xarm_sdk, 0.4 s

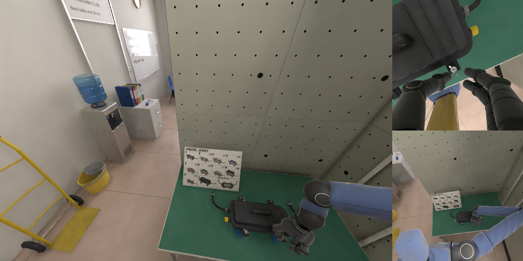R 413 -389 137, 0 -6 -100, -46 -89 5, 26, tips 0 -25 176, 15 23 178, -15 23 178. Base. Camera 143 4 928, 81 12 -57, 14 -99 -1
arm.set_servo_cartesian([412.8, -388.8, 136.9, 176.9, -1.9, -27.4])
arm.set_gripper_position(145)
arm.move_thumb(0.0, -25.1, 176.4)
arm.move_index(15.2, 23.4, 178.2)
arm.move_middle(-15.2, 23.2, 177.7)
base.move(0.0, 0.0, 0.0)

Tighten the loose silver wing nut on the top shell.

arm.set_servo_cartesian([432.8, -397.7, 141.7, 179.5, 0.0, -27.4])
arm.set_gripper_position(146)
arm.move_thumb(0.0, -25.9, 176.0)
arm.move_index(15.2, 23.1, 177.9)
arm.move_middle(-15.2, 23.6, 177.6)
